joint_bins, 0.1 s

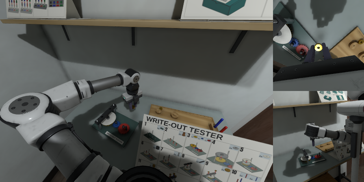R joints -74 109 88 116 72 84 -86, 660 110 1013, 0 0 -100, 72 -70 0, 24. Torso joints 671. Base. Camera 255 15 1474, 77 14 -63, 17 -98 0

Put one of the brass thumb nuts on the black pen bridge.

123 128 128 123 126 128 99 1 130 128 128 128
